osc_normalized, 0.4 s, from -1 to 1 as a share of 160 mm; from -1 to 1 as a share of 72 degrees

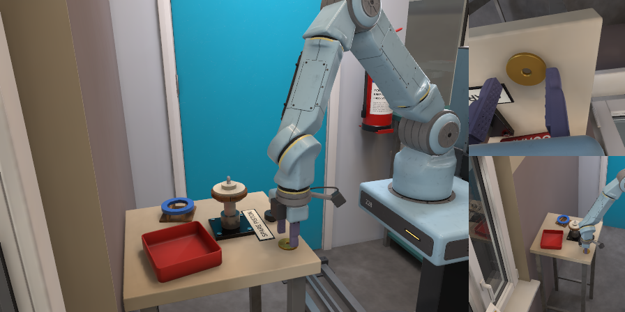R 504 167 26, 0 0 -100, -7 100 0, 49. Camera 774 805 442, -22 -92 -32, -97 25 -4

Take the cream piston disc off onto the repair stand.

[0.176, -0.192, 0.411, 0.000, 0.000, 0.000, -0.33]
